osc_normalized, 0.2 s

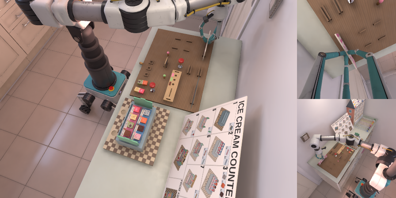R 674 125 934, 1 1 -100, -57 82 0, 2, tips 0 -7 199, 8 5 200, -5 2 199. Base. Camera 695 -618 1615, -22 43 -88, 92 39 -4

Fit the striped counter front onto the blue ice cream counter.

[0.001, -0.003, 0.074, 0.000, 0.000, 0.000, 1.00, 0.000, 0.000, 0.000, 0.000, 0.000, 0.000, 0.000, 0.000, 0.000, 0.000, 0.000, 0.000]
